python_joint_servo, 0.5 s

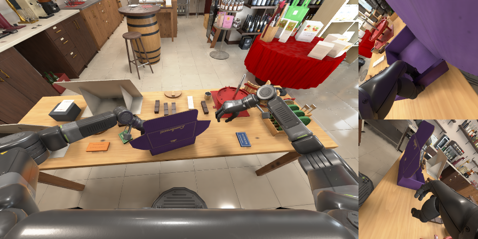R joints 40 45 -32 83 97 -81 -67, 469 -238 953, 2 17 -99, 10 98 17, 28, tips 15 25 124, 24 68 125, 6 68 125, -10 41 66, -21 39 59. L joints 57 49 -82 95 85 -51 -39, 419 174 847, -2 13 -99, -21 97 13, 3, tips 19 -35 124, 24 -53 124, 9 -53 123, -10 -44 55, -22 -42 51. Torso joints 378. Base. Head 0 52. Camera 68 0 1464, 62 0 -79, 0 -100 0
right.servo_j([0.694, 0.781, -0.562, 1.442, 1.697, -1.413, -1.161])
right.gripper.move(0.028)
right.move_thumb(0.015, 0.025, 0.124)
right.move_index(0.024, 0.068, 0.125)
right.move_middle(0.006, 0.068, 0.125)
right.move_ring(-0.010, 0.041, 0.066)
right.move_little(-0.021, 0.039, 0.059)
left.servo_j([1.002, 0.854, -1.428, 1.664, 1.484, -0.886, -0.672])
left.gripper.move(0.003)
left.move_thumb(0.019, -0.035, 0.124)
left.move_index(0.024, -0.053, 0.124)
left.move_middle(0.009, -0.053, 0.123)
left.move_ring(-0.010, -0.044, 0.055)
left.move_little(-0.022, -0.042, 0.051)
torso.move(0.378)
base.move(0.000, 0.000, 0.000)
head.move(0.000, 0.900)

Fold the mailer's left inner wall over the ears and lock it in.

right.servo_j([0.695, 0.779, -0.563, 1.438, 1.696, -1.414, -1.163])
right.gripper.move(0.029)
right.move_thumb(0.016, 0.025, 0.124)
right.move_ring(-0.010, 0.040, 0.066)
right.move_little(-0.021, 0.040, 0.059)
left.servo_j([0.918, 0.939, -1.449, 1.930, 1.028, -0.814, 0.074])
left.gripper.move(0.000)
left.move_thumb(0.020, -0.076, 0.101)
left.move_index(0.020, -0.037, 0.116)
left.move_middle(0.004, -0.039, 0.115)
left.move_ring(-0.010, -0.043, 0.056)
left.move_little(-0.021, -0.042, 0.051)
